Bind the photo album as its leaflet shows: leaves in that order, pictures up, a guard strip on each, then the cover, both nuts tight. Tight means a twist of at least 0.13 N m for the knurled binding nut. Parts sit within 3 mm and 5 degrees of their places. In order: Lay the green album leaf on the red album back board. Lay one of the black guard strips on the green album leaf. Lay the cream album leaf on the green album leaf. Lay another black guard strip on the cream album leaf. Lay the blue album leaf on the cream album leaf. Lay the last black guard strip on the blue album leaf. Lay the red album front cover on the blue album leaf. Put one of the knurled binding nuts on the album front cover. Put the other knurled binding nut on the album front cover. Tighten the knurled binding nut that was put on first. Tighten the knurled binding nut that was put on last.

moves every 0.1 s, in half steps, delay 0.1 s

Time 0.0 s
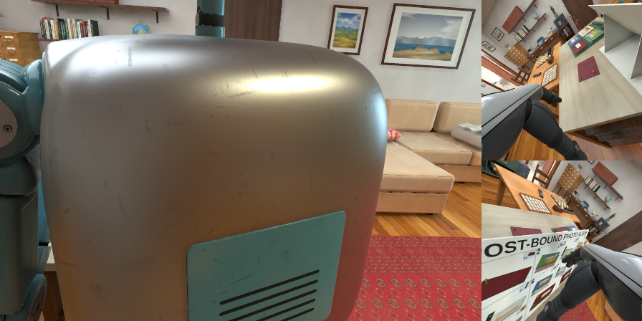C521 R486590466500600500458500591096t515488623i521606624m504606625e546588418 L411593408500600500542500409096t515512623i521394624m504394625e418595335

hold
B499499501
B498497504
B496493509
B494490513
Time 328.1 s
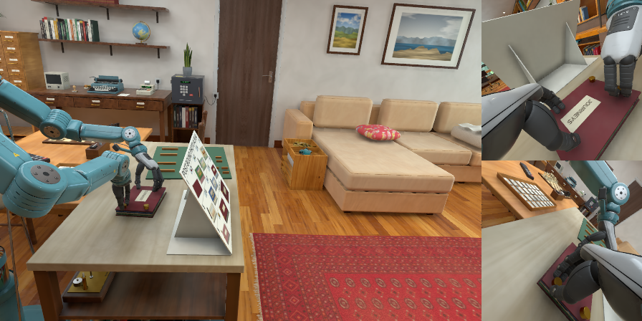C521 R405638487500600500490500600015t515530624i524559626m507561626e397578394 L416638521495594466405507531056t518488624i521417625m505417625e326584540

Rt502524491i498490495m499487494
Rt502522492
Ri498490496
R500500500500502500500
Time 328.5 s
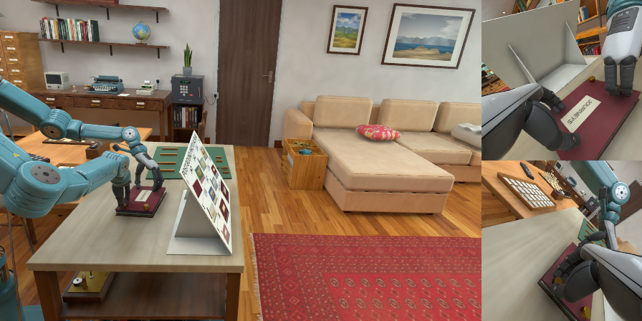C521 R405638487500600500490500600010t515533624i524558624m507560625e397578394 L416638521495594466405507531056t518488624i521417625m505417625e326584540

R500500500500530500500i498490497
R499500501500568500500
R499500501500592500500t502523491m499487494
R500500500500606500500t503526489i497489495m499485493
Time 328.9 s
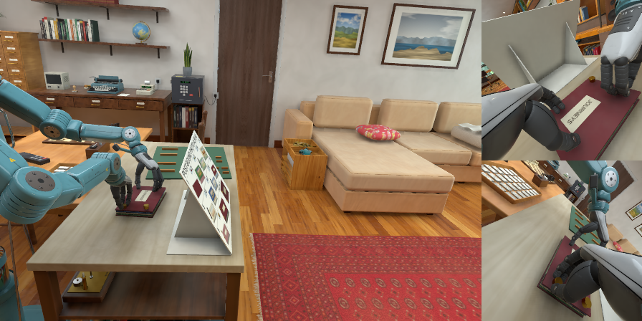C521 R404638487500600499522501598010t514534624i524557625m507560625e394581392 L416638521495594466405507531056t518488624i521417625m505417625e326584540

R503500500500614500500t505528487i497488494m498483492
R503500500500616497500t505530486i497487494
R501500499500616497500t505529487
R501500499499616499500m500483491
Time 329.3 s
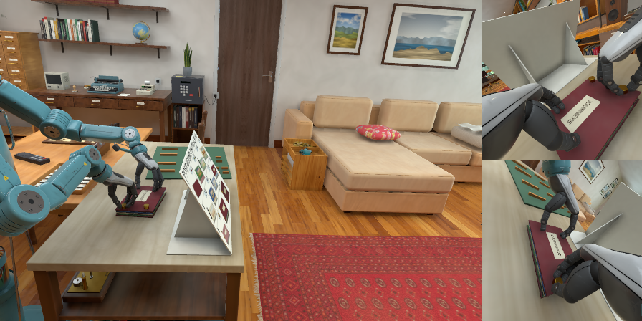C521 R404638487500600500585500552009t514535623i523557624m504559625e381595399 L416638521495594466405507531056t519487624i521417625m505417625e326584540

R501500499499596499500
R500498497499550499500
R500500497
R500500497497502500500
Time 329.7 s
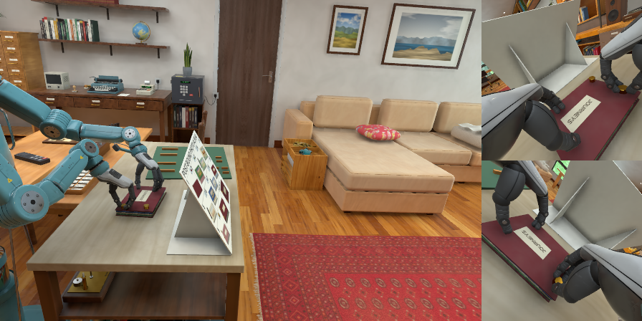C521 R405638487500600501600500501008t514535623i524558625m504558625e371602414 L416638521495594466405507531056t519487624i521417625m505417625e326584540

hold
Ri497485494
Rt503523491i498487495m502487493
Rt501509497i499495498m501495498
Rt500499500i499500500m499500500
R500500500i499501500m498501500
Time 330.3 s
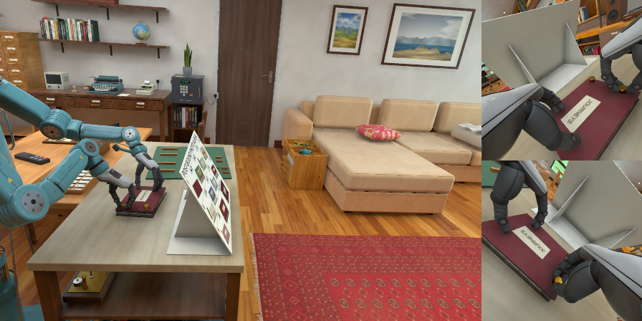C521 R405638487500600500600500500009t515534623i525558625m505559625e370602415 L416638521495594466405507531056t519488624i521417625m505417625e326584540

Rt500499500i499502500m499501500
Rt500499500i499502500m500502500
Rt500495500i499504500m500505500
Rt500494500i500506500m501506500
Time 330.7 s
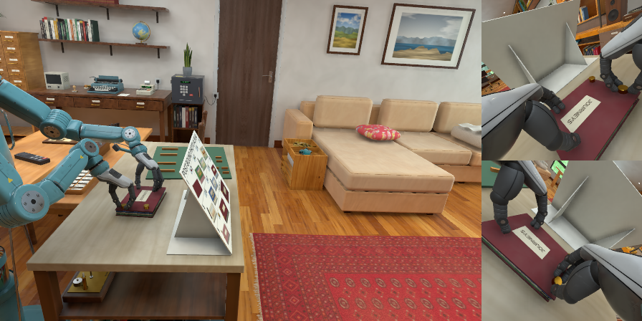C521 R405638487500600500600500500014t515532624i524562625m503561625e370602415 L416638521495594466405507531056t519488624i521417625m505417625e326584540

Ri500506500m502505500
Rt501498501i500503500
R501500501500498500500m502501500
R501500501500490500500
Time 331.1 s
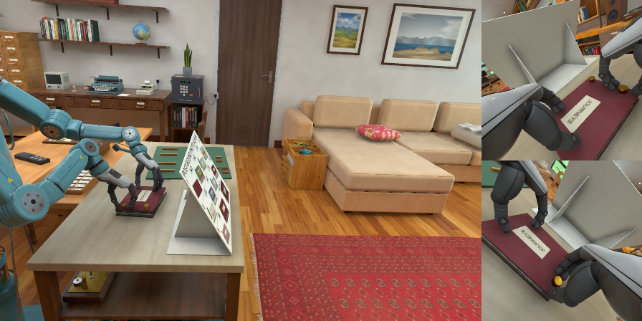C521 R405638487500600500600500500026t515526624i524568625m505567625e371602415 L416638521495594466405507531056t519488624i521417625m505417625e326584540

R501500501500476500500
R500502500501444501500e532484446
R500502500501412501500
R501500499500396500500
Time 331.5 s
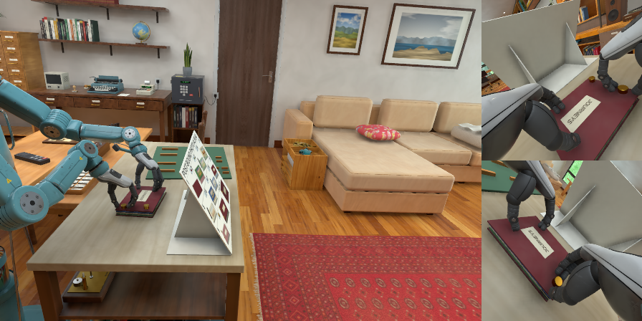C521 R404638487500600500598500521026t515527625i524568625m506567625e374600409 L416638521495594466405507531056t519487624i521417625m505417625e326584540

R501500499500394500500
R501500501500392503500
R501500501500392503500
R503500500501398501500
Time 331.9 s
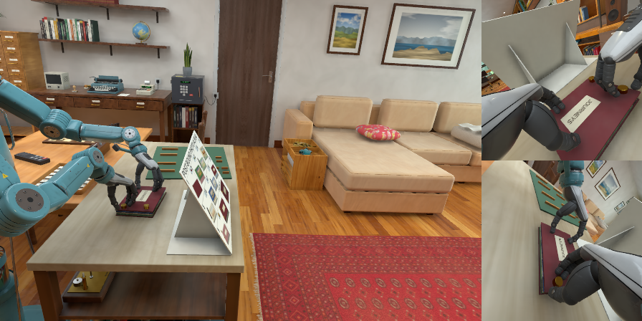C521 R404638487501600499556501583026t516527625i524568625m506567625e386590394 L416638521495594466405507531056t519487624i521417625m505417625e326584540

R503500500503404503500
R503500500503430503500
R504500502501466501500
R501500501
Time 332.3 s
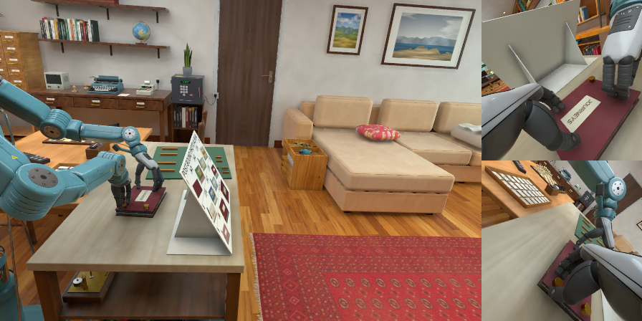C521 R404638487501600500494500600026t516527625i524568625m506567625e396579393 L416638521495594466405507531056t519488624i521417625m505417625e326584540

hold
hold
R503500500t500504500i500497500m500497500
Rt500506500i500496500m500495500
R504502499i500496500m500495500
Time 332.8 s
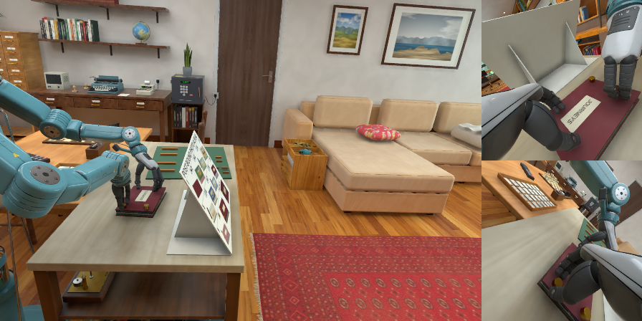C521 R405638487500600500490500600024t516527625i524567625m506567625e397578394 L416638521495594466405507531056t519488624i521417625m505417625e326584540

R503502500t499505500i500496500m500495500
Rt499500500i500496500m500495500
Ri500495500m500499500
Ri500495500
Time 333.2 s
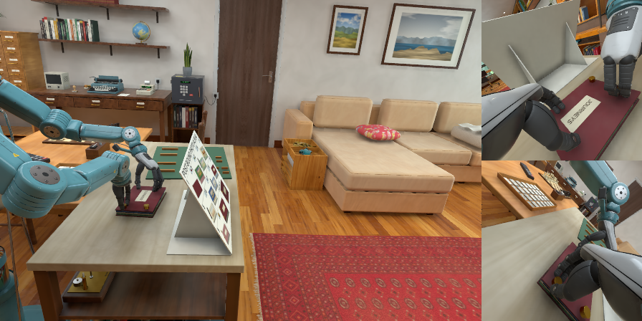C521 R405638487500600500490500600015t515532625i524562625m506561626e397578394 L416638521495594466405507531056t519488624i521417625m505417625e326584540

Ri500495500
Rt501514496i499496498m500493497
R500502500500506500500t502524492i498492496m499488495
R500502500499538501500t502525491i498490496m499488495
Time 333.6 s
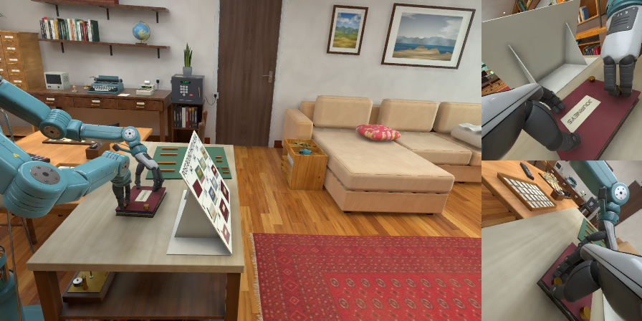C521 R405638487500600500490500600013t515532625i524558626m506560625e397578394 L416638521495594466405507531056t519488624i521417625m505417625e326584540

R500500500499574501500i498490496m499488495
R501500501500596500500e448558496
R501500501501608499500t505525489i498489495m500485493
R503500500500614497500t507529487i498488495m500484492
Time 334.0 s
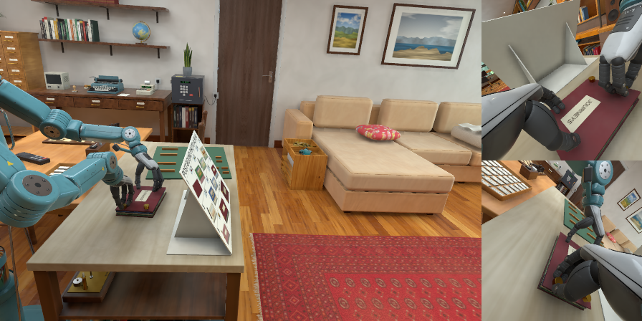C521 R404638487499600499534501594010t512534624i524558625m506560625e391585392 L416638521495594466405507531056t519488624i521417625m505417625e326584540

R503500500499616499500t509531485i497487494m499482491
R503500500499616499500
R503500500499616499500t511530486e442540599
R501500499499588499500
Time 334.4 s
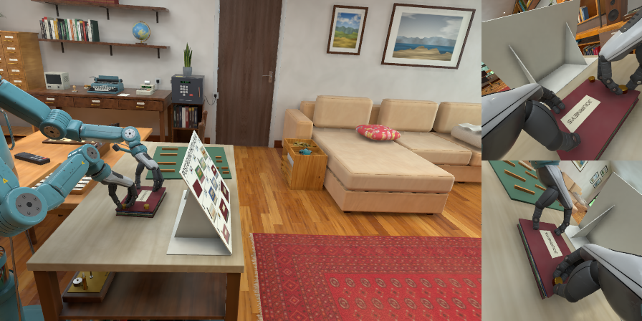C521 R405638487499600500596500529008t510536623i524557624m506561626e373601410 L416638521495594466405507531056t519487624i521417625m505417625e326584540

R501500499499542499500
hold
Rt513530486i497487495m499480490
hold
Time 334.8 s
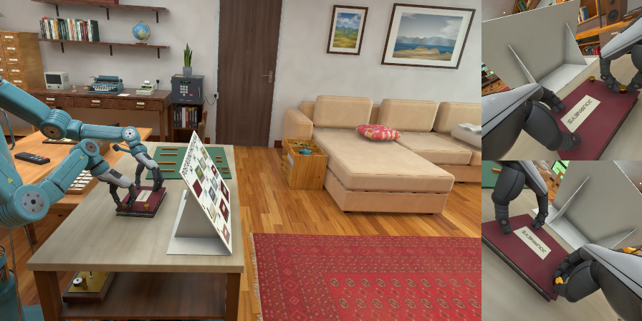C521 R405638487500600500600500501008t510536623i524557624m506561626e371602415 L416638521495594466405507531056t519487624i521417625m505417625e326584540

Rt509522492i497491497m500486494
Rt501506499i498497499m501497499
Rt498499500i499500499m501502500
Rt499499499i500499499m501503500
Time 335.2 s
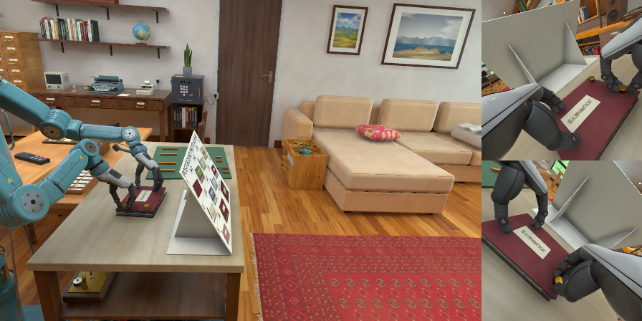C521 R405638487500600500600500500009t512535624i525559625m504559626e371602415 L416638521495594466405507531056t519487624i521417625m505417625e326584540

R500500500t499499499i500500499m501503500
Rt500498499i500501499m501503500
Rt501493500i500506500m501506500
Rt503493501i500508501m501505500
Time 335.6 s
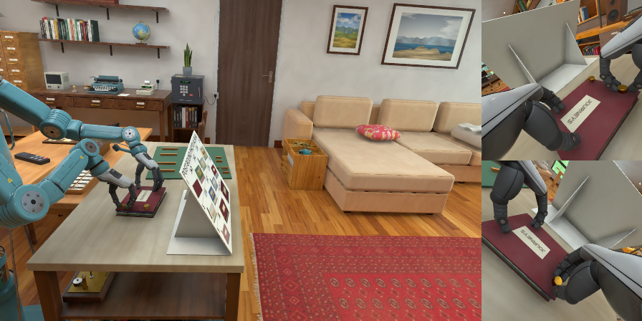C521 R405638487500600500600500501014t510533623i525561624m505563626e371602415 L416638521495594466405507531056t519487624i521417625m505417625e326584540

Rt503495501i499508501
Rt503498501i499502501
R501500501500498500500i499499500m500500499
R501500501500488500500
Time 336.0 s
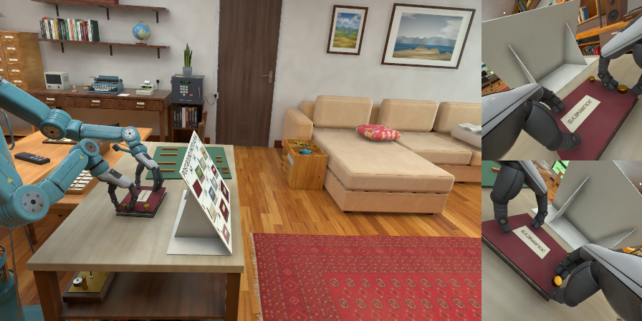C521 R405638487500600500600500501028t514526624i524569625m506568626e371602415 L416638521495594466405507531056t519487624i521417625m505417625e326584540

R501500501500472500500
R501502499500440500500
R501502499500410500500e550468419
R501500499500396503500
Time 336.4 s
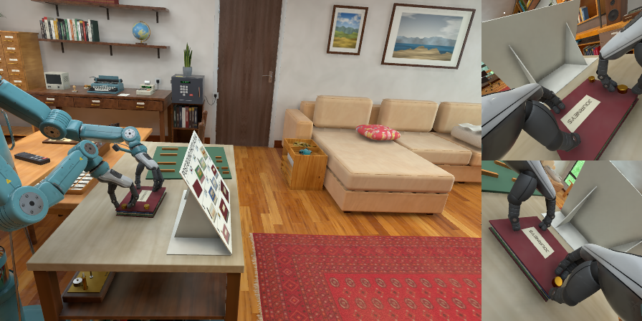C521 R405638487501600500597500523027t515526624i524567625m506568625e374600409 L416638521495594466405507531056t519487624i521417625m505417625e326584540

R500500500500394503500
R500500503501394501500
R501500501501406501500
R504498499503442503500
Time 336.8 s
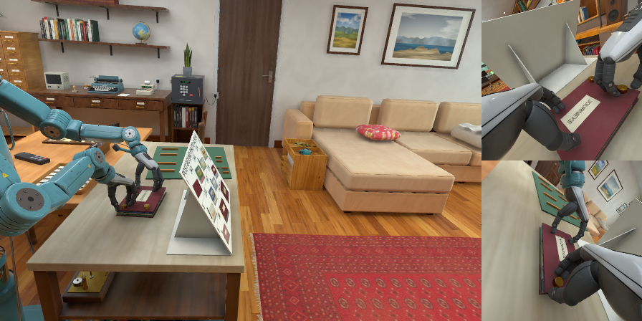C521 R405638487501600499554501584027t515526624i524567625m506568625e386590394 L416638521495594466405507531056t519487624i521417625m505417625e326584540

hold
hold
R501500501500500500500
Rt500501500
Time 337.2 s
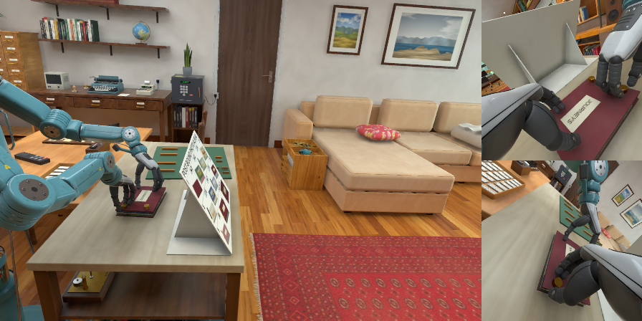C521 R405638487500600500532500595027t515526624i524567625m506568625e391585392 L416638521495594466405507531056t519488624i521417625m505417625e326584540

Rt500506500i500496500m500496500
R500502503
Rt500505500i500495500m500496500
Rt500505500i500495500m500496500
Rt501500500i500495500m500496500
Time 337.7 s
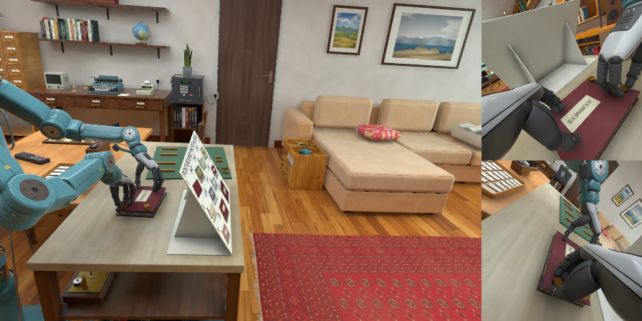C521 R405638487500600500532500595018t515531625i524563625m506564625e391585392 L416638521495594466405507531056t519488624i521417625m505417625e326584540

Ri500495500m500496500
Ri500495500m500501500
Rt500503499i500499500m500499500
Rt501517495i499495497m500494497
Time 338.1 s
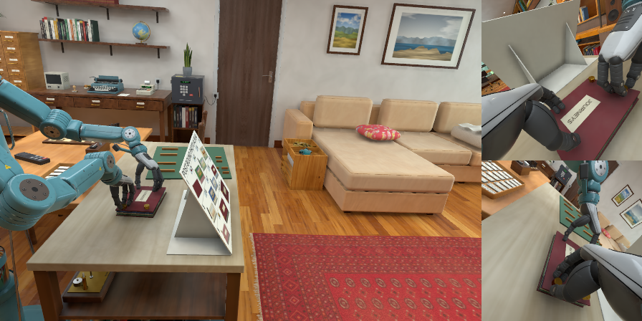C521 R405638487500600500532500595014t515531625i524558626m506562625e391585392 L416638521495594466405507531056t519488624i521417625m505417625e326584540

Rt502525490i498490495m499489495
Rt502524491
hold
Rt502523491i497490496m500489495
Rt503526489i497489496m500487494
Rt503529487i497488495m500485493
Rt504531486i497487495
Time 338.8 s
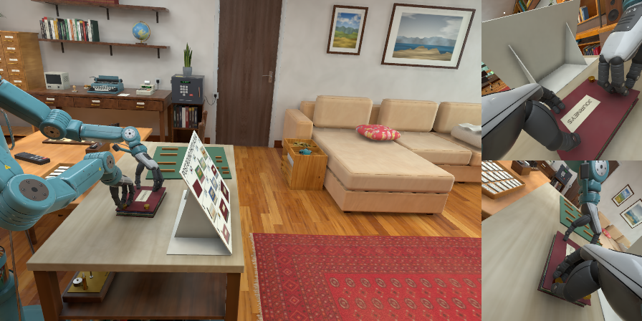C521 R405638487500600500531500595009t515535624i524555624m507561625e390585392 L416638521495594466405507531056t519488624i521417625m505417625e326584540

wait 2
R501502501500528500500
R501502501500572500500
R503500500500604500500e443560541
R504500499499616499500t502529486i498490495m498482491
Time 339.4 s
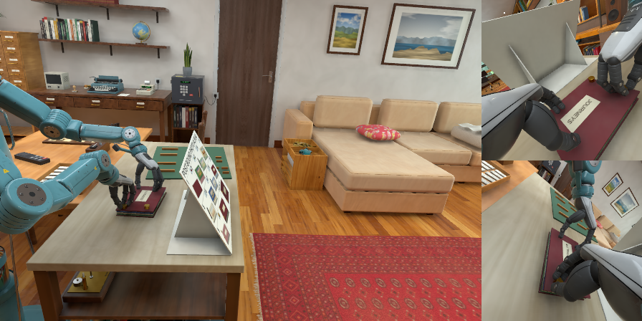C521 R404638487499600500560500580002t519540623i523551623m507562625e383593396 L416638521495594466405507531056t519487624i521417625m505416625e326584540

R503502497499616499500t500525488i498490496m498482492
R500504494497614500500t500521489i497488495e440540595
R498504491497586500500
R496504493497542500500i496485494m500486494
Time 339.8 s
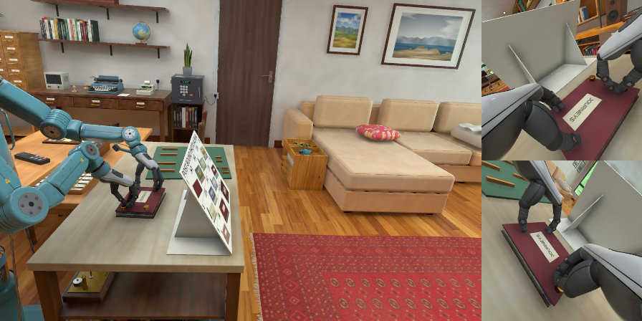C521 R405638488500600501598500519000t518549620i524555625m506556624e373600410 L416638521495594466405507531057t519488624i521417625m506416625e326584540

Rt502515492i497485494m500491496
R494506500t502511495i499487495m500493497
Rt501507497i500489496m499495498
R496504501t501505499i499491497m499496499
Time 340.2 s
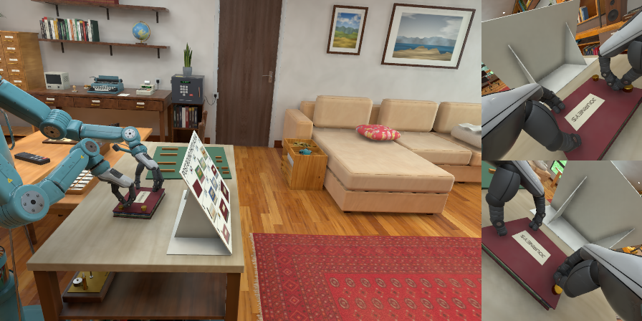C521 R406637487501600501600499500000t516550619i523555625m506553623e371601414 L416638521495594466405507531058t519489624i521417625m506416625e326584540

R496496501t500497501i499497498m500501500
R496490501t499484504i500507500m500510502
R496490501499492501500t498476504i501514501m500514502
R497494500500484500500t499479504i501512501m500514502
